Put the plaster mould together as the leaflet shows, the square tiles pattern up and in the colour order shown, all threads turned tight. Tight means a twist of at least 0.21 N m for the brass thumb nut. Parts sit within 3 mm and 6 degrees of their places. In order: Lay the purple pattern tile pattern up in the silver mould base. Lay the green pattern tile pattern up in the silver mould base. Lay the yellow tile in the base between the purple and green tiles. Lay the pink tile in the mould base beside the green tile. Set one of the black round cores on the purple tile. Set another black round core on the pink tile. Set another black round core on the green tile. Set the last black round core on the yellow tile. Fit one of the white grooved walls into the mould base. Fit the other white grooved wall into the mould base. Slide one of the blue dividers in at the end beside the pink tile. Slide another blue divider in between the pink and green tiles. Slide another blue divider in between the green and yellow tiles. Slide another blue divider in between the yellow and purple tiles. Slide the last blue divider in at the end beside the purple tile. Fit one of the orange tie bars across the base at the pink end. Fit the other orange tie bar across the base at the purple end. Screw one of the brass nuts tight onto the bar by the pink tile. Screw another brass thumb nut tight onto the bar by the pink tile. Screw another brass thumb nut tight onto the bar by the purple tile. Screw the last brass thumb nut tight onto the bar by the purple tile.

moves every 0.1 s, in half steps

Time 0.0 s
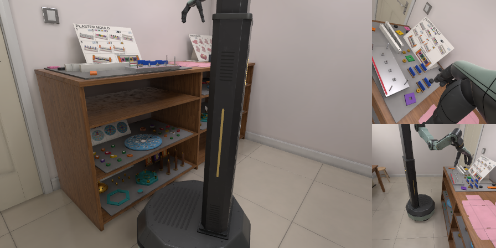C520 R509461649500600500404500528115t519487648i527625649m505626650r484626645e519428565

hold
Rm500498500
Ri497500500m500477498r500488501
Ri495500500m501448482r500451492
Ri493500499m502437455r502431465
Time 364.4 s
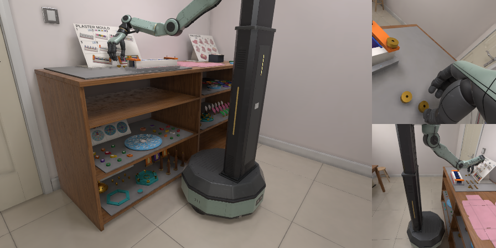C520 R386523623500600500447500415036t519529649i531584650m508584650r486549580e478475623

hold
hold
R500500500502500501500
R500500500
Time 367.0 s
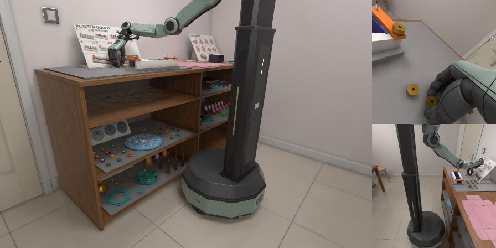C520 R386533623500600500449500414022t519533649i531574650m508574650r486549580e478473623

Rt501509498i499498499m499495498r500500497
Rt501512497i499497499r500500496
Rt501509498
Rt500509498i499495499m500495498r500500497
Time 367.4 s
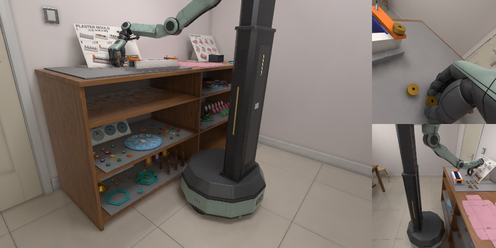C520 R386533623500600500449500414020t520535648i531575650m508573650r486549576e478473623

Rt500509498r500500497
Rr500500497
Rt500510498r500501497
R500494500m500494498r500501497
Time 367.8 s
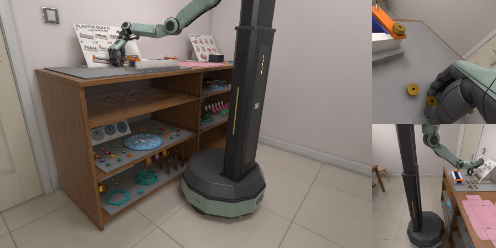C520 R386533623500600500449500414019t520535649i530574650m508573650r486549572e478473623

R500484500t500511497r500501497
R500468500i499495498r500501497
R501454498
R509442489i500494498r500501498
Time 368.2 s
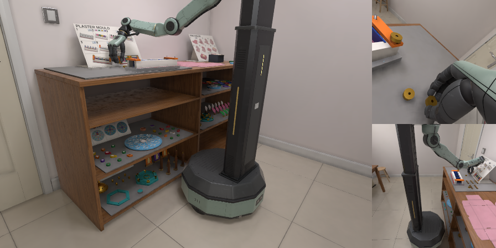C520 R386525623500600500449500414019t520535648i530574650m508573650r486551568e478474623

R519438472t500512497r500501499
R527438458i499494498m500493497
R534438450
R532446454
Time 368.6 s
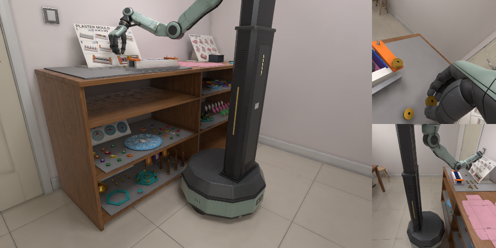C520 R392511613499600500449500414019t519535648i531574650m509573650r486551568e481480619

R528454461499502497500
R521466468
R513474478
R509486489
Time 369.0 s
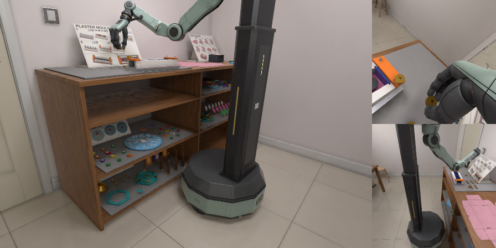C520 R396504607500600500448500415019t519535648i530574650m509573650r486551568e483482616

R505496496
hold
R500500500
hold
B495500500
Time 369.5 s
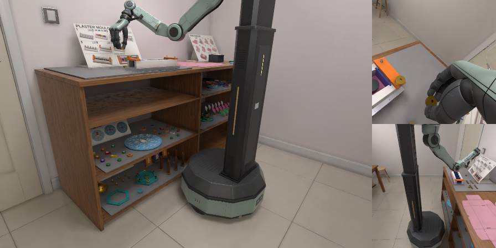C520 R397504607501600500448500414019t519535648i530574650m509573650r486551568e483482615

B485500501
B472500502
B460500502
B452500502
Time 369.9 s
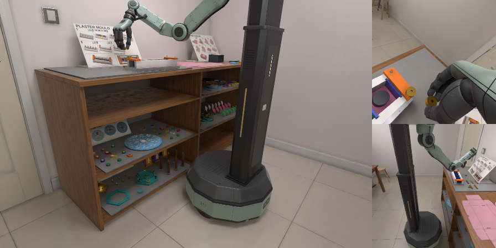C520 R407504597501600500449500414019t519535648i530574650m509573650r486551568e491482608

B450500502
B451500503
B457500503
B466500502
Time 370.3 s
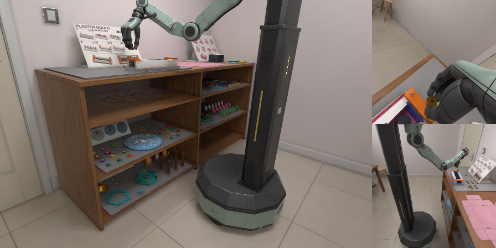C520 R422504582500600500449500414019t519535648i530574650m509573650r486551568e507482593

B477500501
hold
hold
hold
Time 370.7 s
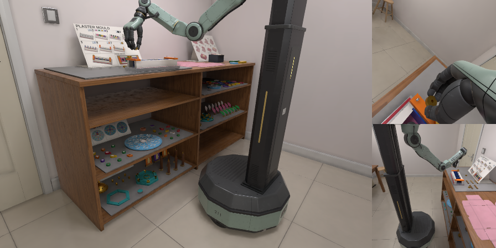C520 R425504580500600500449500414019t519535648i530574650m509573650r486551568e512482589

hold
hold
hold
hold
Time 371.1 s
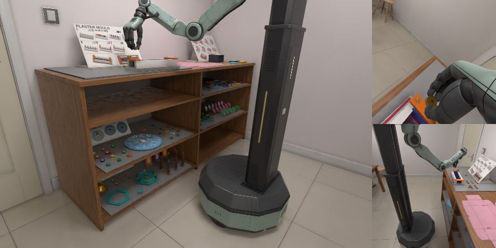C520 R425504579500600500450500414019t519535648i530574650m509573650r486551568e511482589

hold
R506514490
R515526479
R519530476
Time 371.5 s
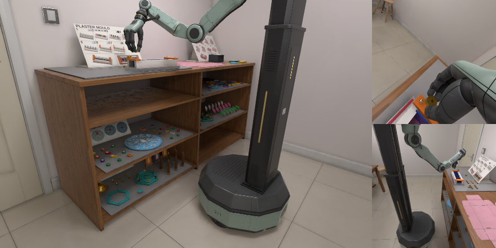C520 R427508577500600500449500414019t519535648i530574650m509573650r486551568e513485588

R515524479
R507514488
hold
hold
hold
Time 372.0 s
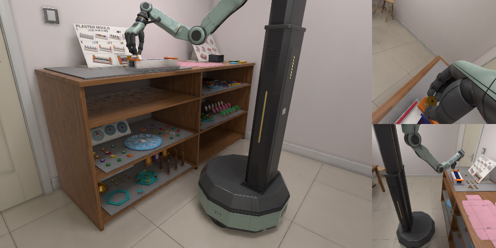C520 R428511574500600500450500414019t519535648i530574650m509573650r486551568e516487586

hold
R500500500
R498502499
R498506496
R499508497
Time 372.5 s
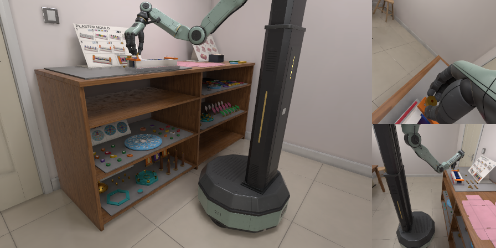C520 R428511574500600500449500414019t519535648i530574650m509573650r486551568e516487586

R500510500
R500510500
R500510500t501513497
R500510500
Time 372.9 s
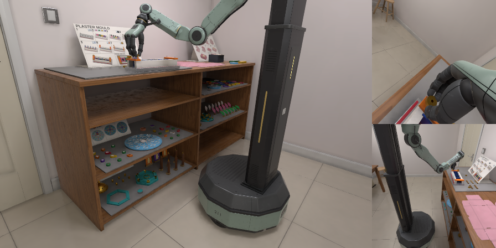C520 R428514574501600500449500414019t519535648i530574650m509573650r486551568e516488586

R500510500
R502508501
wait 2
R502502501t501507498i500497499m499496498
R503502502t500501500i500499500m500499500
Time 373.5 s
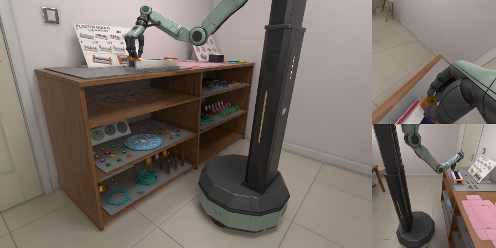C520 R428515574500600500450500414020t520536648i531575650m508573650r486551568e517488585

Rt500499500i500501500m500501500
R501502498t500499500
R492502486t500499500i500501500
R488502472t500499500m500501500
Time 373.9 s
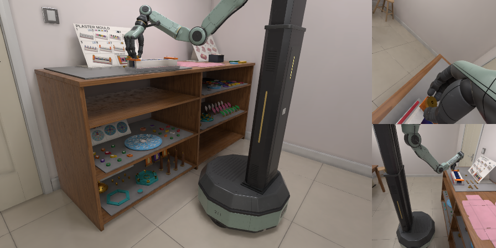C520 R427515573501600500449500414027t519529649i531576650m508574650r486551568e517488585

R512500472t500498500i500504500m500504500
R538500483t501502499i500504500m500507500r500498505
R541502506t502504499r500497508
R525500529t501502499i500502500r500497508
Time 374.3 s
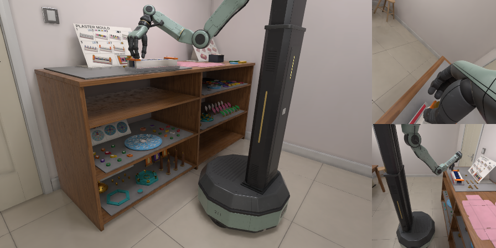C520 R434515571500600500449500414032t519529649i531580650m508581650r486549574e521492584

R498498543t500502500r500499506
R472500544r500500504
R452502534m499494498
R447502520m498488497
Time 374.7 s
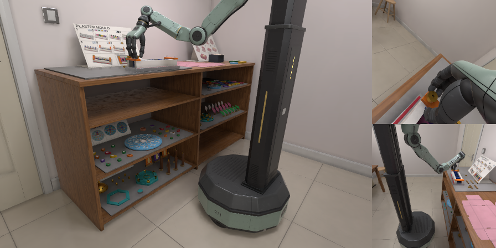C520 R428515577501600499450500413035t519531649i532587651m508583650r486548579e517488587

R455502501i498495499m499491497r500500501
R473500479i498493499m500499500
R501498459
R528498452i501500500m500502501
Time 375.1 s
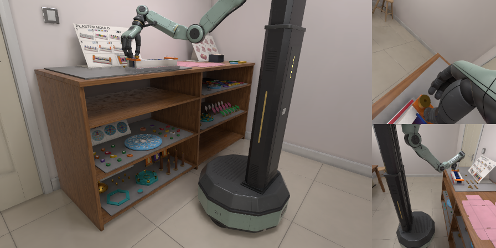C520 R424515573501600500449500414031t517530649i530580650m508580650r486548580e513485586

R547500467i501501500m500501500
R555500486t506505500m500501500
R544500505t507508499
R524500526t502504499
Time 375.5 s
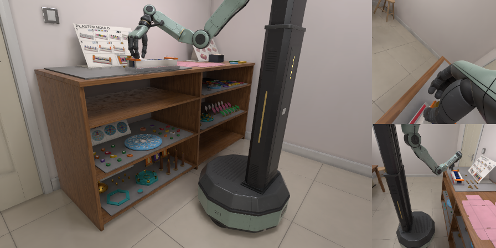C520 R434515571500600500449500414030t520532649i531581650m508581650r486548580e521492583

R496502542t500501500
R473502546t499499500
R453502537m499495499
R446504521m499489498
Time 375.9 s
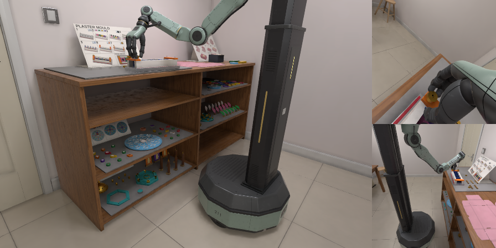C520 R427515577501600499450500413035t520531648i533587651m508583650r486548580e517488587

R455502501i498495499m500492498
R474500478i498493499m500499500
R501498459
R527498454i500500501
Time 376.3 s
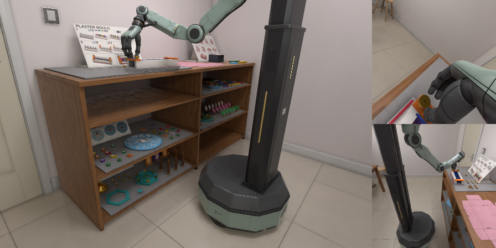C520 R424515573501600500449500414031t517530648i531580650m508580650r486548580e513485586

R547500467i500501500m500501500
R556502484i500501500
R544500505t507508500
R524500526t503504500
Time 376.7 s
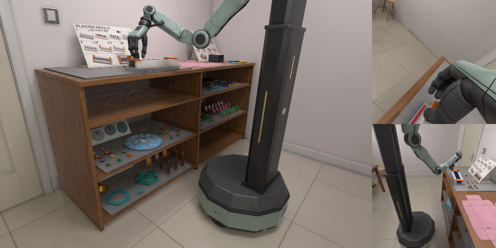C520 R434515571500600500449500414031t520531649i531581650m508581650r486548580e521492583

R497500545t500501500
R473502546
R453502537t499499500
R446504521m499489498
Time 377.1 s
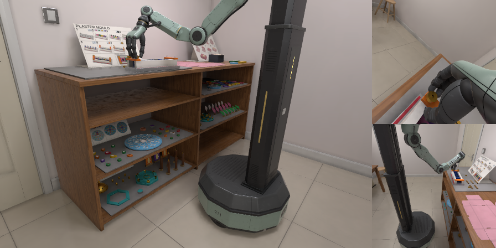C520 R427515577501600499450500413035t520531649i532587651m508583650r486548580e517488587

R455502501i499495499m500492498
R474500478i499493499m500499500
R501498459
R529498455i500499500
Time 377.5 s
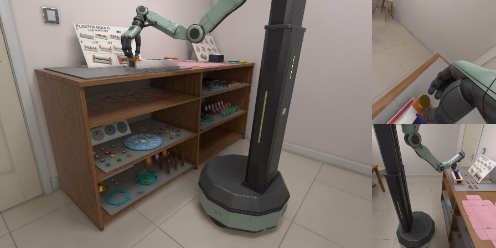C520 R424515573501600500449500414031t517530649i531580650m508580650r486548580e513485586

R547500467i500501500m500501500
R554502483
R544500505t506508499
R525500529
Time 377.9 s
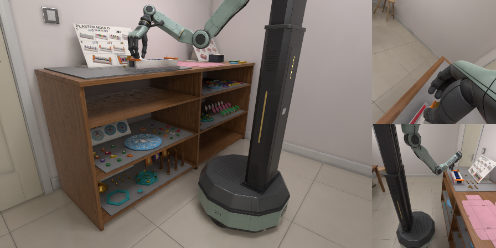C520 R434515571500600500449500414031t520531648i531581650m508581650r486548580e521492583

R497500545t500501500
R475502546
R478502533
R492504518m498489497
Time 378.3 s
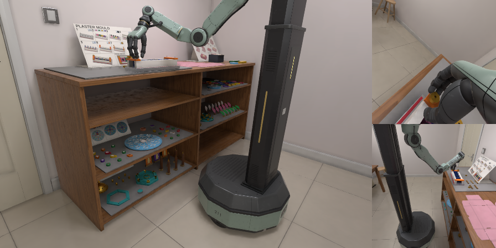C520 R431515577500600499450500413037t520531649i532584650m509590652r486548580e519490587

R499502513m499487497
R502502513i499496500m499486497
Ri498494499m500484496
Ri498493499m500483495
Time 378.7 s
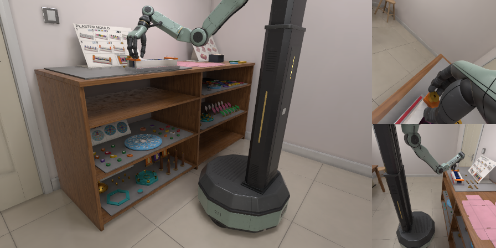C520 R430515577500600499450499413037t520531649i532586651m508589652r486548580e519490587

Ri498492499m500482495
R500502512i498491498m500481494
R479504516i498491498m500480494
R459504518i498490498m500480493
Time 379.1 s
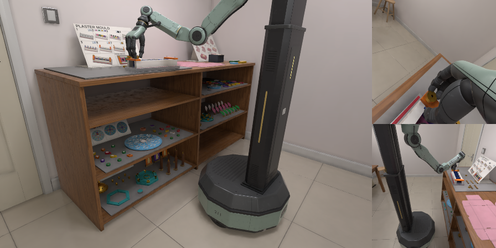C520 R427515577501600499450500413030t520531649i532586651m508574648r486548580e517488587

R460502502
R474502478i498488498m500505502
R502498462m500512505
R527498454i501503501m500512504
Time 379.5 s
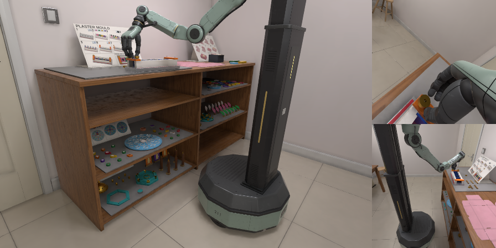C520 R424516573501600500449500414027t517530649i529574649m508577649r486548580e514485586

R546500465i501506501
R555500481i501506501
R544500505t507509499
R525500529
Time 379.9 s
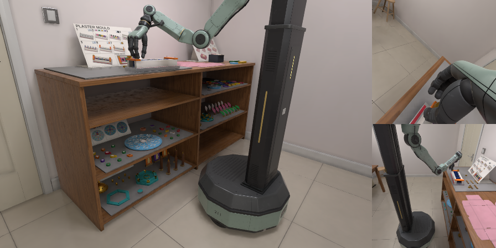C520 R434515571500600500449500414030t520532648i531581650m508581650r486548580e521492583

R497500545t500501500
R472502548t499499500
R452502539
R446504521m499489498
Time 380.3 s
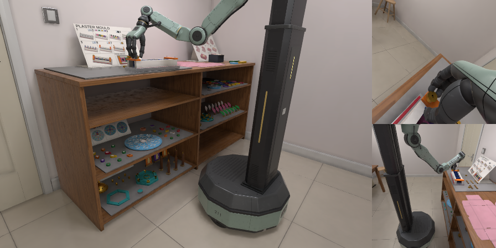C520 R427515577501600499450500413035t520531648i532587651m508583650r486548580e517488587

R455502501m500492498
R474500478i499493499m500499500
R503498460
R527498454i500499500
